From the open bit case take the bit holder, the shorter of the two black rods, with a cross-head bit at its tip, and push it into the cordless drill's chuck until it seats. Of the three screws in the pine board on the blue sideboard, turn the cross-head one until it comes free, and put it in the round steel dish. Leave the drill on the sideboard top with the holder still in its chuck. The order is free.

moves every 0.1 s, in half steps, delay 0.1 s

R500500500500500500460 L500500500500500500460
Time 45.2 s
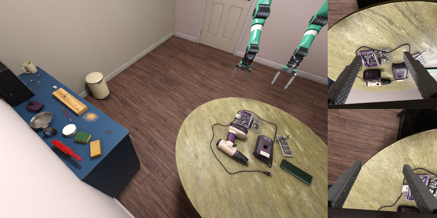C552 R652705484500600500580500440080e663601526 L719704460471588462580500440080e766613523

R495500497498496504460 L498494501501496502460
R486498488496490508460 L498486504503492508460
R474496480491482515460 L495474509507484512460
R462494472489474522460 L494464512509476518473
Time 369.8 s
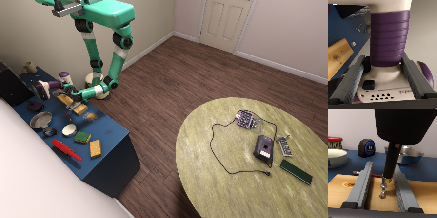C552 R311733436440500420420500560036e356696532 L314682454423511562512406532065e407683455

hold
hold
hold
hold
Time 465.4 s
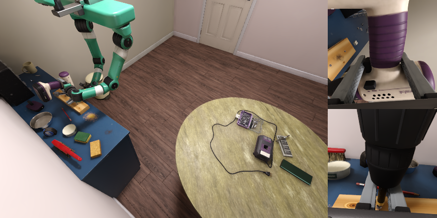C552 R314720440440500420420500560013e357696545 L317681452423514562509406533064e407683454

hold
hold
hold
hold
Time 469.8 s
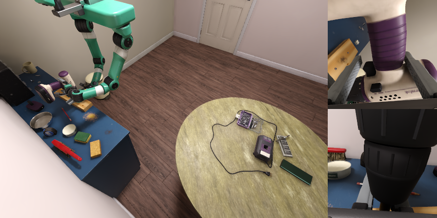C552 R315720440440500420420500560019e357696545 L317683452423515561507406533080e408683454

L505516506
L507518509
L510520513
L512522516
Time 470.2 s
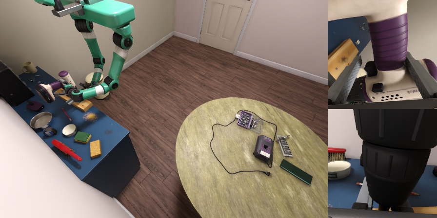C552 R315720440440500420420500560019e357696545 L317683452423515561508406533080e408683455

L515522519
L515522519
L514522517
hold
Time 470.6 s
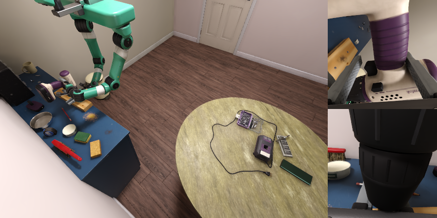C552 R314720440440500420420500560019e357696545 L318683453422515561508406533080e409685456

hold
hold
hold
hold
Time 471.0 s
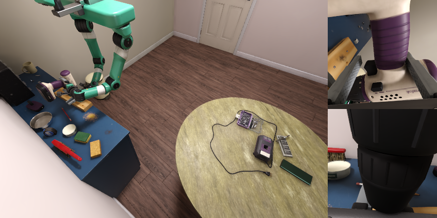C552 R314720440440500420420500560019e357696545 L318683454422515561508406533080e409685456

hold
R505502503
hold
hold
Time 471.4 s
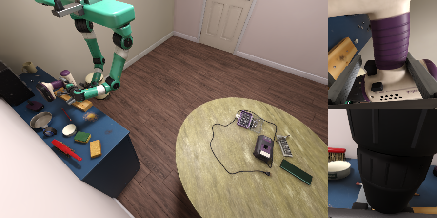C552 R315721440440500420420500560019e357696545 L318683454423515562508406533080e409685456

hold
R512504516500500500511
R521508527
R529512536
R530516538
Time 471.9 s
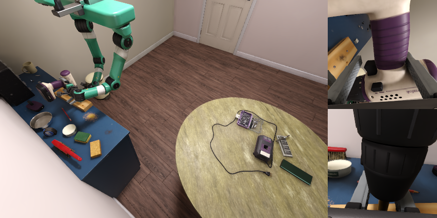C552 R316721442440500420420500560030e357696546 L318683454423515562508406533080e409685456

R525522531
R520528525
R512536516
R508542507
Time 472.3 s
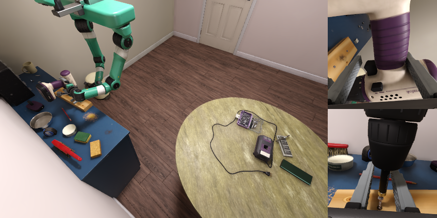C552 R320725446440500420420500560030e357696550 L318683454423515562508406533080e409685456

R504546502
R503544500
R502532503
hold
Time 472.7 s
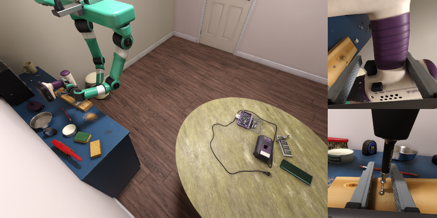C552 R320732447440499420420500560030e357696546 L318683454423515562508406533080e409685456

hold
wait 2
R500502500 L507522509
R498502497
R495502494 L509522511
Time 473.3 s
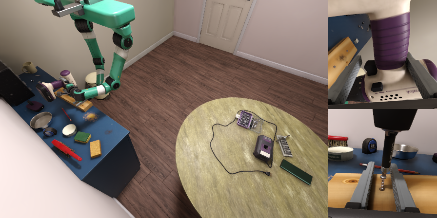C552 R320733447440500420420500560030e357696544 L319683454423515562508406533080e409685456

R497502492
R497502492 L509520511
R497502492
R495502494
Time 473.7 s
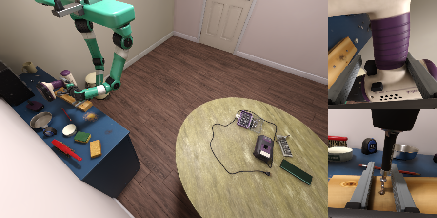C552 R319733445440500420420500560030e357696543 L319683454422515561508406533080e410685457

R494500492
R493500491500502500500
R490498487
R489498486
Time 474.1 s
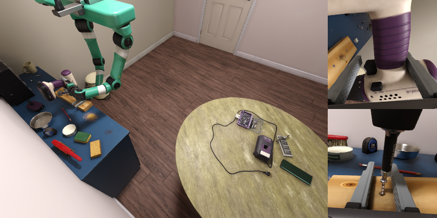C552 R319733444441501420420500559030e357696542 L319683455422515561509406533080e410685457

R486496483
R483496482
R482494481
R483494482
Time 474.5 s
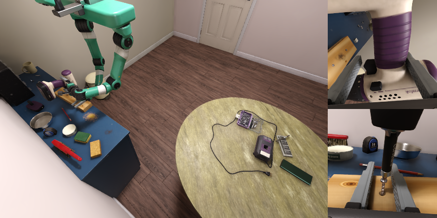C552 R318734443441502419419500559030e357696541 L320683455422515561509406533080e410685457

R483494482
R485496484 L501522504
hold
R488496489
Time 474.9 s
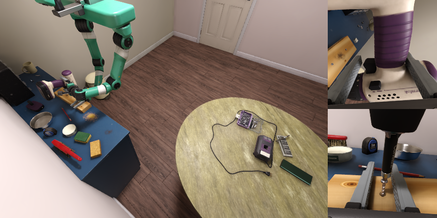C552 R317734441441501420420500559030e357696539 L320683455423515562509406533080e410685457

hold
hold
R491494495 L504522505
R492494496 L505522506
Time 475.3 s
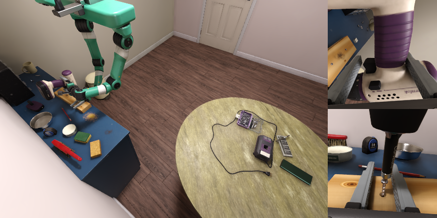C552 R317734441441502419419500559030e357696539 L320683455422514561509406534080e410685457

R493494498 L506522508
R494494499 L506522508
R496496501 L507522509
R497496500
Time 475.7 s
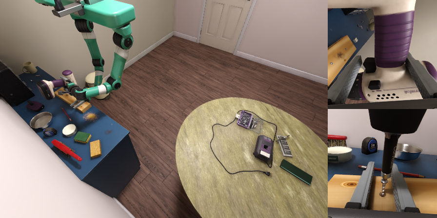C552 R317734441440501420420500560030e357696539 L320683456422515561509406534080e410686458

L506522508
hold
hold
hold
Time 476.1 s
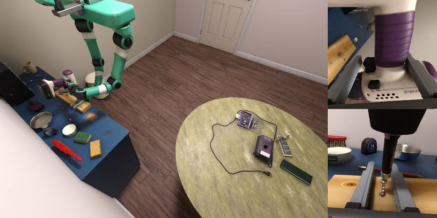C552 R317733441440501420420500560030e357696539 L321683456422515561509406534080e411686458

hold
R497498500 L502522503498500497492
hold
R498498501
L502524506498500494500
L502524506
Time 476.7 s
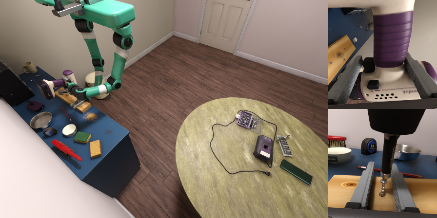C552 R316733441440500420420500560030e357696539 L321682456423514562509406534077e411686458

hold
L504524505498500497506
hold
hold
hold
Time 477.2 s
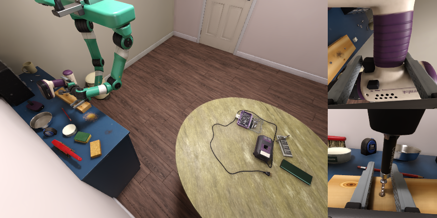C552 R316733442440500420420500560030e357696539 L321682456423515562509406534077e411686458

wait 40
L504524505496500495490
hold
hold
hold
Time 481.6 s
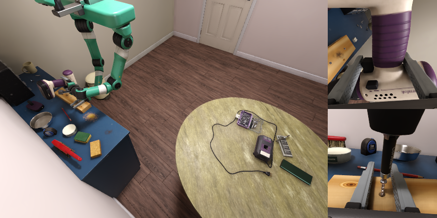C552 R316733442440500420420500560030e357696539 L321682456423515562509406534073e411686458

L502526506499500496490
L502526506499500496490
L502526506499500496490
L503526508496500495490
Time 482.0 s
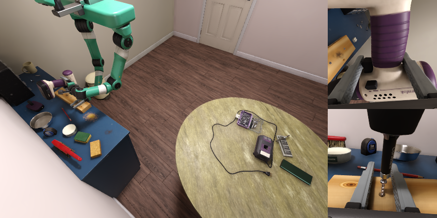C552 R316733441440500420420500560030e357696539 L321682456423515562509406534070e411686458

L505528506496500495490
L505528506496500495490
L505530506498500494490
L503530508498500494490
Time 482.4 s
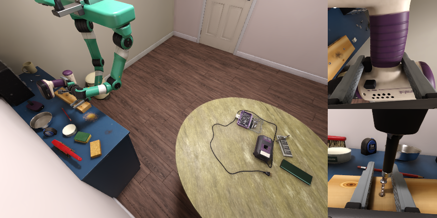C552 R316733441440500420420500560030e357696539 L321681456423514562510406534066e411686458

L502530506498500494490
hold
hold
hold
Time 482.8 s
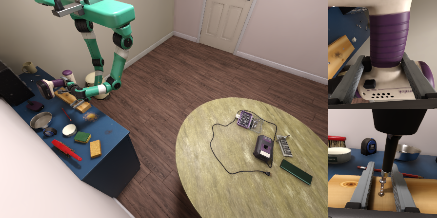C552 R316733441440500420420500560030e357696539 L320681456423515562509406534066e410686458

hold
L507530505
hold
hold
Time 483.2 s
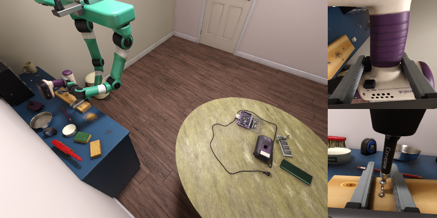C552 R316733441440500420420500560030e357696539 L320681456423514562509406533066e410686458

hold
L504530505498498497500
hold
hold
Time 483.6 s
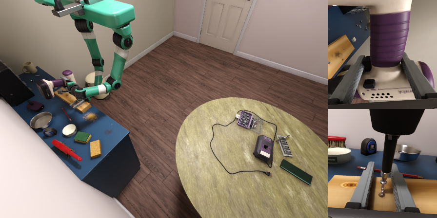C552 R316733441440500420420500560030e357696539 L321681456423514562509406533065e411686458

hold
hold
hold
hold
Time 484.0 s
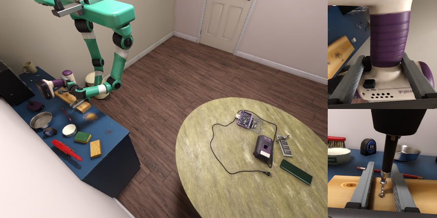C552 R316733441440500420420500560030e357696539 L320681456423514562509406533066e411686458

hold
hold
hold
hold
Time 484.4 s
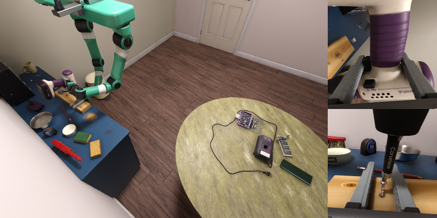C552 R316733441440500420420500560030e357696539 L320681456422514562510406533066e411686458

hold
hold
hold
hold
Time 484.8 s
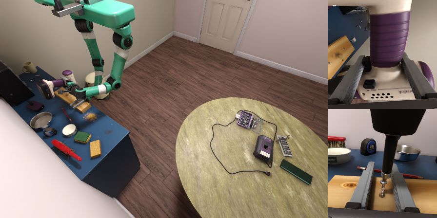C552 R316733441440500420420500560030e357696539 L321681456423514562509406533065e411686458

hold
hold
hold
hold
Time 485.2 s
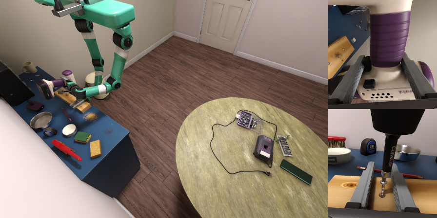C552 R316733441440500420420500560030e357696539 L320681456423514562509406533065e411686458

hold
hold
hold
hold
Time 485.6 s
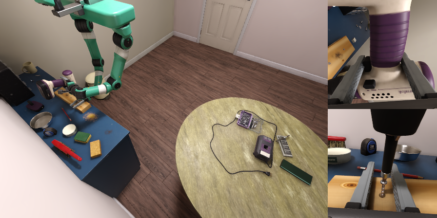C552 R316733441440500420420500560030e357696539 L320681456422514562509406533066e411686458

hold
hold
hold
hold
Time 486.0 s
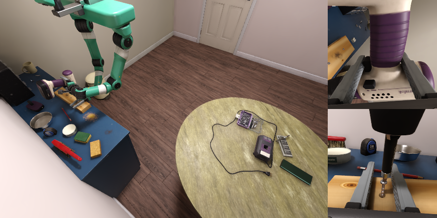C552 R316733441440500420420500560030e357696539 L320681456423514562510406533066e411686458

hold
hold
hold
hold
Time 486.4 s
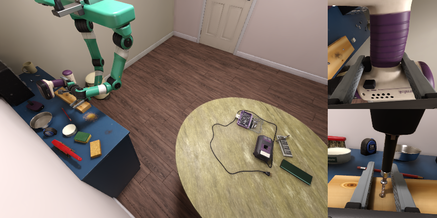C552 R316733441440500420420500560030e357696539 L320681457423514562509406533065e411686458

hold
hold
hold
hold
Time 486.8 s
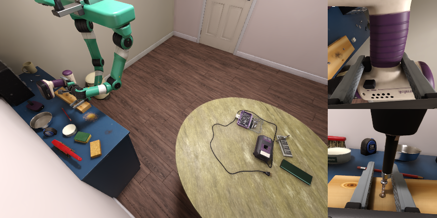C552 R316733441440500420420500560030e357696539 L320681456423514562510406533066e411686458

hold
hold
hold
hold
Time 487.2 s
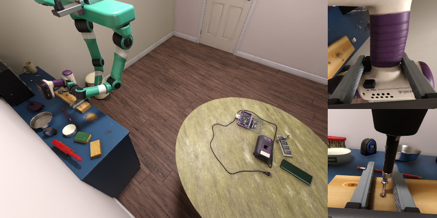C552 R316733441440500420420500560030e357696539 L320681456423514562510406533066e411686458

hold
hold
hold
hold
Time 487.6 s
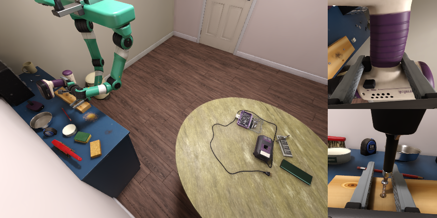C552 R316733441440500420420500560030e357696539 L321681456423514562509406533065e411686458

hold
hold
hold
hold
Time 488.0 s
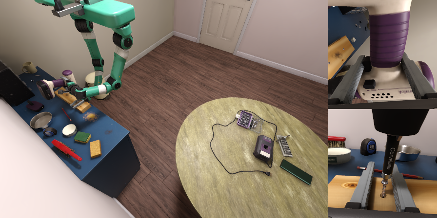C552 R316733441440500420420500560030e357696539 L320681456423513562510406532065e411686458

L505532506
hold
hold
hold
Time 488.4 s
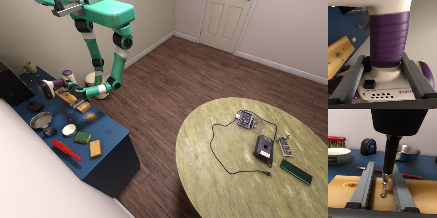C552 R316733441440500420420500560030e357696539 L320681456423514562510406533065e411686458

hold
hold
hold
hold
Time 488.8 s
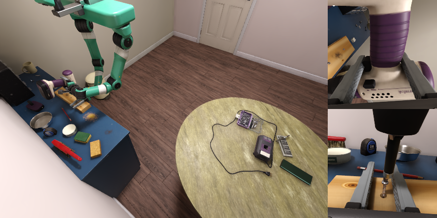C552 R316733441440500420420500560030e357696539 L320681456423514562510406533066e411686458

hold
hold
hold
hold
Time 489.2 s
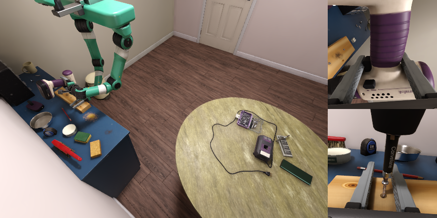C552 R316733441440500420420500560030e357696539 L321681457423514562509406533065e411686458

hold
hold
hold
hold
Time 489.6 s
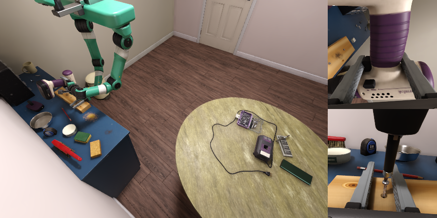C552 R316733441440500420420500560030e357696539 L320681456423514562510406533066e411686458

hold
hold
hold
hold
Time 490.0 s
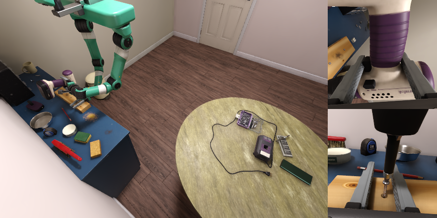C552 R316733441440500420420500560030e357696539 L320681456422513562510406533066e411686458

hold
hold
hold
hold
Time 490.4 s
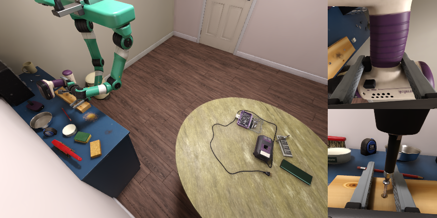C552 R316733441440500420420500560030e357696539 L320681456423514562509406533065e411686458

hold
hold
hold
hold
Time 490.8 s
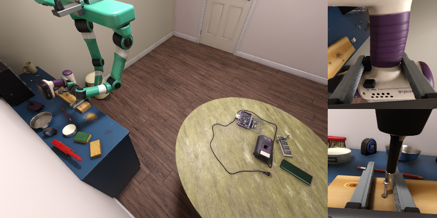C552 R316733441440500420420500560030e357696539 L320681456422514562509406533066e411686458

hold
hold
hold
hold
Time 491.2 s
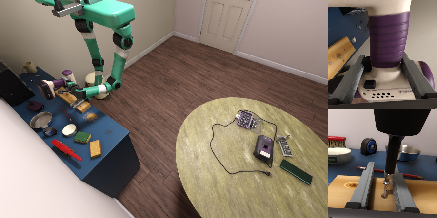C552 R316733441440500420420500560030e357696539 L320681456422514562509406533066e411686458

hold
hold
hold
hold
